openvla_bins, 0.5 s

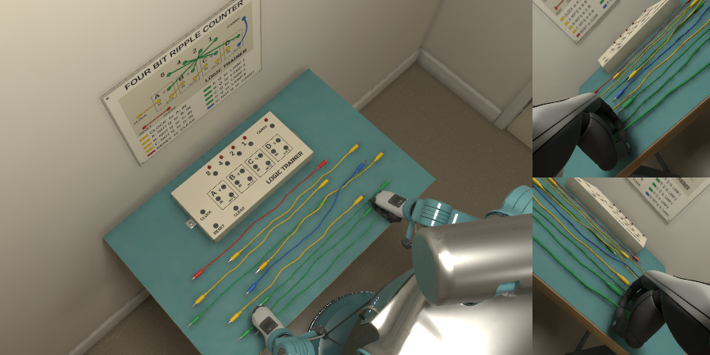R 325 101 1455, -1 37 93, -68 -69 27, 0, tips 18 38 106, 19 54 107, 6 44 64. L 2 381 1342, -1 36 93, 68 68 -26, 0, tips 18 -39 106, 19 -54 107, 7 -44 65. Base. Camera 1387, 0 -38 -93

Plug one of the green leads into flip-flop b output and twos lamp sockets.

107 96 108 128 128 128 0 128 128 128 128 127 128 128 129 128 107 96 108 128 128 128 0 128 129 129 128 127 129 128 127 129 128 128 128
